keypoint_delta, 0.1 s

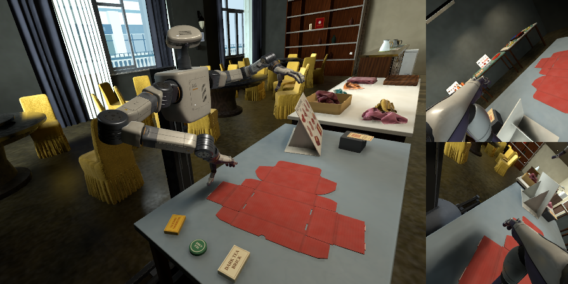R -13 518 809, 1 100 0, 53 -1 85, 96, tips 16 -37 106, 21 129 107, 4 130 108, -13 130 105, -30 124 84. L 399 240 1219, 19 94 -28, -52 34 78, 96, tips 15 37 106, 21 -130 107, 3 -130 108, -13 -131 104, -31 -125 83. Base. Camera 597, -3 40 92, 100 8 0

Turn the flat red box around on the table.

R500507500500499500500499499t500500500i500499500m500500500r500500500l500501500 L500500500t500499500i500500500m500500500r500501501l500500501 B500500500
